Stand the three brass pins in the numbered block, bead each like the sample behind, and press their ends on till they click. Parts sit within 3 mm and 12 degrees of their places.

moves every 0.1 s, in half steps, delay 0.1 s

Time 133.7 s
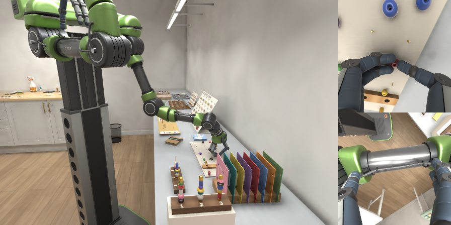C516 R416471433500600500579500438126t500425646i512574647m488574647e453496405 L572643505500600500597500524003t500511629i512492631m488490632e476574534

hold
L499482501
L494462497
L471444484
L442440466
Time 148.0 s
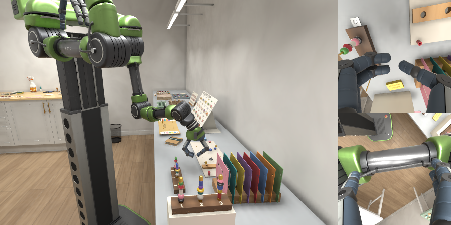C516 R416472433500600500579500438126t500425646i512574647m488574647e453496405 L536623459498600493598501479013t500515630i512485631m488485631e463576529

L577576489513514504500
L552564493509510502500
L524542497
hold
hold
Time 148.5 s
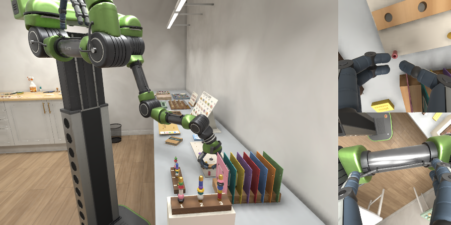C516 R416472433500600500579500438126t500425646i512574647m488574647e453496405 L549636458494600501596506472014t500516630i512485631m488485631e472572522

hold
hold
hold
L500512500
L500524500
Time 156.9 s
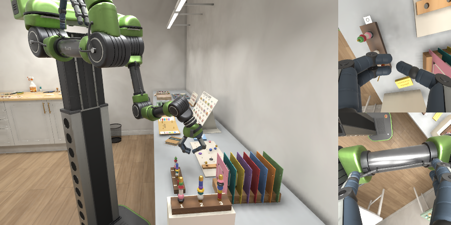C516 R415471433500600500579500438126t500425646i512574647m488574647e453496405 L530613458496600500596504474011t500514628i512486630m488486630e462576528

L615546572500498497500
L617552568500500497500
L615556567500500494500
L614558565500502494500
L611556565500504494500
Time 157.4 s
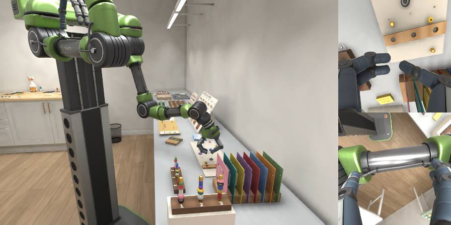C516 R416471433500600500579500438126t500425646i512574647m488574647e453496405 L555624473498600500597502474014t500516629i512485630m488485630e471575529

L604556564
L582554553
L554548538500502497500
L527532521
hold
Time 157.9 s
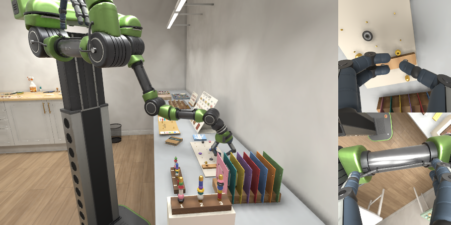C516 R416471433500600500579500438126t500425646i512574647m488574647e453496405 L573635485499600501596501472014t500516629i512485630m488485630e480571529

hold
hold
hold
hold
hold
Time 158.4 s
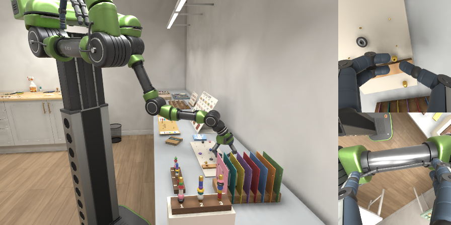C516 R416471433500600500579500438126t500425646i512574647m488574647e453496405 L574636485500600501596500472014t500516629i512485630m488485630e480571529

hold
L497498500
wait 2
L497512500
L496526499
L496536499
L497534500499500499500
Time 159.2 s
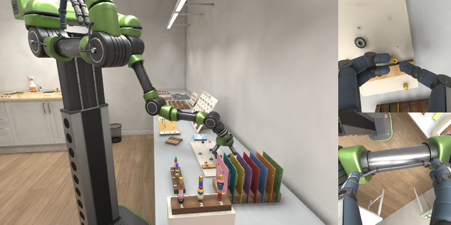C516 R416471433500600500579500438126t500425646i512574647m488574647e453496405 L574640485500600501596500472014t500516629i512485630m488485630e480571529

L499526501
L499516501
L499508501
hold
hold
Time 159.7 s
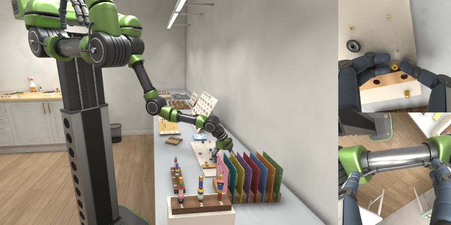C516 R416471433500600500579500438126t500425646i512574647m488574647e453496405 L574644485500600500596500472014t500516629i512485630m488485630e481571529

hold
Lt500496500i500504500m500504500
Li500505500m500505500
Lt500495500
Lt500495500i500505500m500505500
Lt500501500i500505500m500499500
Lt500501500i500505500
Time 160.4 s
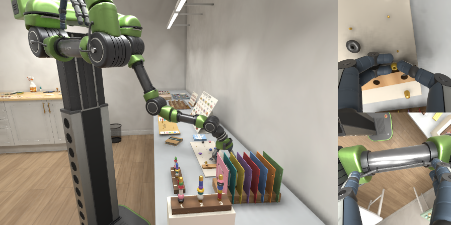C516 R416471433500600500579500438126t500425646i512574647m488574647e453496405 L574644485500600500596500472005t500511630i512491630m488489631e481571529

Lt500499500i500502500m500501499
Lt500497499i500499499m500502499
Li500498500
hold
hold
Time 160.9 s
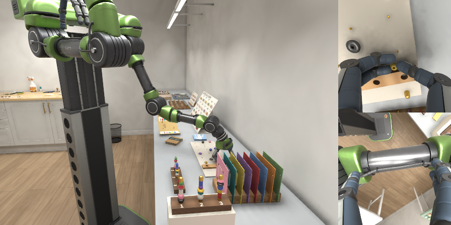C516 R416471433500600500579500438126t500425646i512574647m488574647e453496405 L574644485500600500596500472004t500511629i512493630m488488631e481571529

L497478500t500499500
L494458497
L471442479500498500500
L441440460
L414442441500496500500
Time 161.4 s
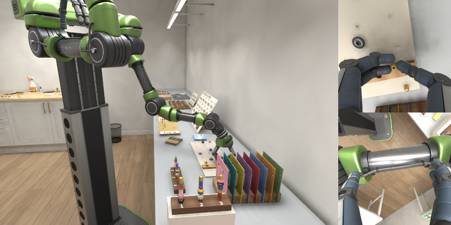C516 R416471433500600500579500438126t500425646i512574647m488574647e453496405 L571638483500600500596500472004t500511630i512492630m488488631e477573529

L400444428
L393448425
L390452422
L390456422
L389460420
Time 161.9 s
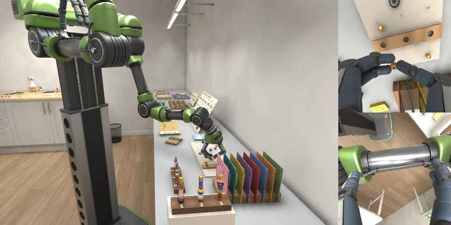C516 R415471433500600500579500438126t500425646i512574647m488574647e453496405 L551627468501600500597499474004t500511630i512492630m488488631e466576528

L389462420
L387464419
L387468419
L387472419500502503500
L387476419
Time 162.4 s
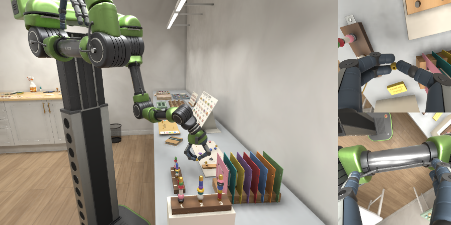C516 R415471433500600500579500438126t500425646i512574647m488574647e453496405 L530620452501600500597499474004t500511630i512492630m488488631e461576526

L391480423499504501500
L409490436
L434498454
L462502476
hold
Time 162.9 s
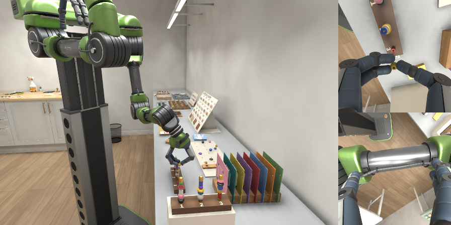C516 R415472433500600500579500438126t500425646i512574647m488574647e453496405 L508617436501600500596499472004t500511630i512492630m488488631e457575519

L494502500
L499500501
hold
hold
L510502507501500511500
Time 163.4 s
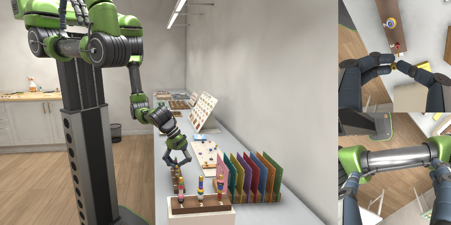C516 R415471433500600500579500438126t500425646i512574647m488574647e453496405 L507617435500600500596500472004t500511630i512492630m488488631e457575519

L519504512501500523500
L519508512502500521500
L510512509
L503514506
L499514504
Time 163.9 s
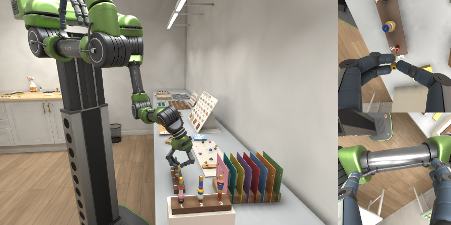C516 R416472433500600500579500438126t500425646i512574647m488574647e453496405 L510619436489599501595510472004t500511630i512492630m488488631e460574517

L497514503
L497520503
L499532501
L499544501
L499556501
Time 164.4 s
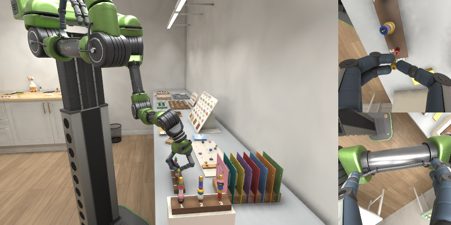C516 R415471433500600500579500438126t500425646i512574647m488574647e453496405 L509624436489599501595510472004t500511630i512492630m488488631e460574518

L499560501
L499548501
L499530501
Lt500499500m500501500
L500504503t500501500i500499500m500499500
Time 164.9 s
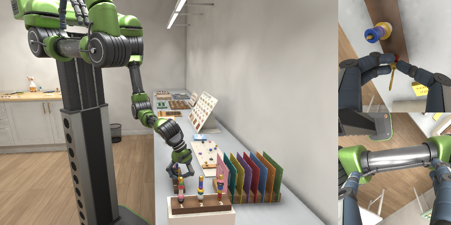C516 R415471433500600500579500438126t500425646i512574647m488574647e453496405 L509634436489599501595510472004t500511630i512492630m488488631e460574518

Lt500503500i500497500m500498500
Lt500504500i500496500m500496500
Lt500505500i500495500m500495500
Lt500504500i500494500m500497500
hold
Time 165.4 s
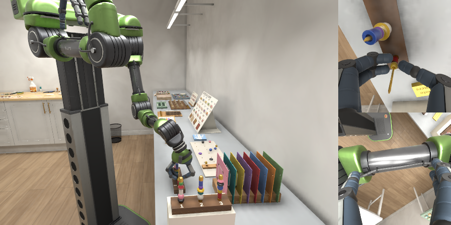C516 R415471433500600500579500438126t500425646i512574647m488574647e453496405 L510634436490599501595510472013t500516630i512488630m488484631e460574518

hold
hold
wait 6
L500474503
L500446503t500503499i500497500m500498499
L502412507
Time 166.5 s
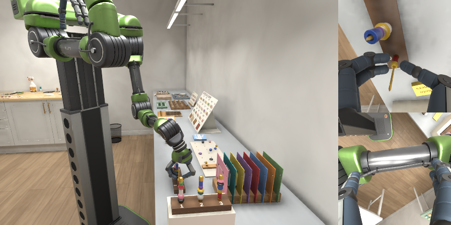C516 R415472433500600500579500438126t500425646i512574647m488574647e453496405 L510632436490599501595510472017t500517630i512484630m488483631e460574518

L506396514500496500500t500502500
L525416541500484500500
L543452572500470497500
L559488596500458497500
L565502604501454496500
